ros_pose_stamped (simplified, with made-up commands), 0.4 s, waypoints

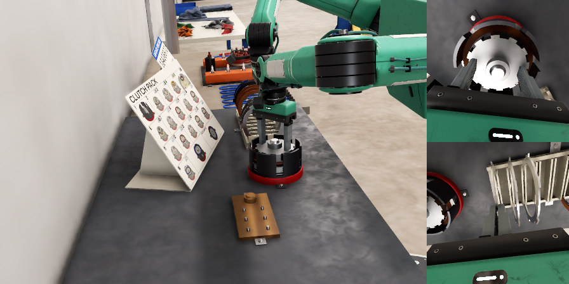R 507 -132 1005, 0 1 -100, 0 -100 -1, 3. L 506 60 952, 0 0 -100, 71 -70 0, 71. Camera 699 1196 1450, -2 -92 -39, -100 5 -7
right_pose: {position: {x: 0.5073, y: -0.1317, z: 1.0049}, orientation: {x: -1.000, y: 0.002, z: 0.001, w: 0.005}}
right_gripper: {position: 0.0027}
left_pose: {position: {x: 0.5059, y: 0.0598, z: 0.9521}, orientation: {x: -0.922, y: -0.386, z: -0.002, w: 0.002}}
left_gripper: {position: 0.0713}

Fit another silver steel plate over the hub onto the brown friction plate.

right_pose: {position: {x: 0.5072, y: -0.1315, z: 1.0110}, orientation: {x: -1.000, y: 0.002, z: 0.001, w: 0.005}}
right_gripper: {position: 0.0004}
left_pose: {position: {x: 0.5058, y: 0.0601, z: 0.9633}, orientation: {x: -0.922, y: -0.386, z: -0.002, w: 0.002}}
